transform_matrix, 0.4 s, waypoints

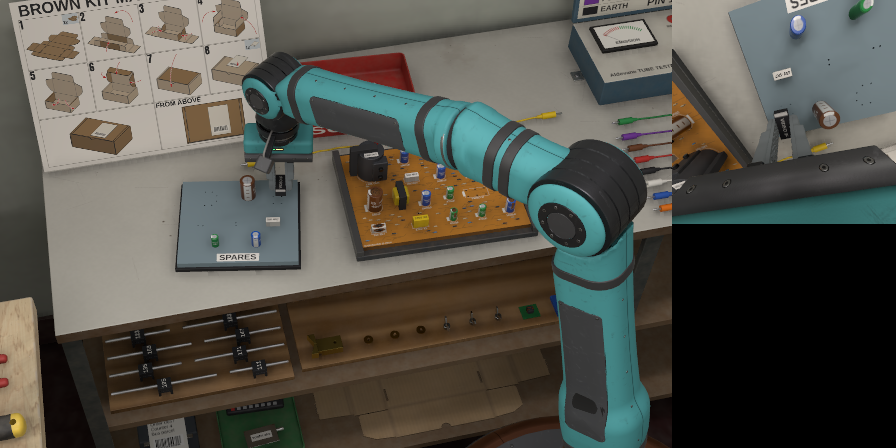R 572 444 859, 0 0 -100, 16 99 0, 17. Camera -687 559 2287, 62 -10 -77, -16 -99 1
matrix: -0.987 0.160 0.000 0.572 0.160 0.987 0.000 0.444 0.000 0.000 -1.000 0.859; gripper: 0.017

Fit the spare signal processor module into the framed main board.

matrix: -0.826 0.564 0.001 0.542 0.564 0.826 0.000 0.339 -0.001 0.000 -1.000 0.897; gripper: 0.000
